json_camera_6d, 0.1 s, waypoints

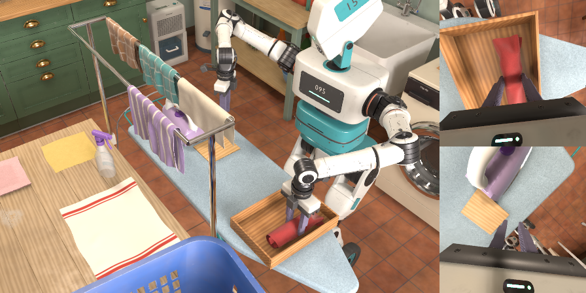R 21 -144 1866, 0 75 66, 34 -62 71, 31. L 251 264 1514, -1 74 67, 58 55 -60, 46. Base. Camera 2102, -1 -76 -66
{"right": {"position": [0.021, -0.144, 1.866], "rotation": [-0.940, -0.222, 0.260, 0.342, -0.617, 0.708], "gripper": 0.031}, "left": {"position": [0.251, 0.264, 1.514], "rotation": [0.813, -0.385, 0.437, 0.582, 0.548, -0.601], "gripper": 0.046}, "base": [0.000, 0.000, 0.000]}

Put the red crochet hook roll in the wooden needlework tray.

{"right": {"position": [0.022, -0.144, 1.865], "rotation": [-0.938, -0.229, 0.260, 0.347, -0.618, 0.705], "gripper": 0.031}, "left": {"position": [0.255, 0.272, 1.511], "rotation": [0.813, -0.388, 0.433, 0.582, 0.533, -0.614], "gripper": 0.045}, "base": [0.000, 0.000, 0.000]}
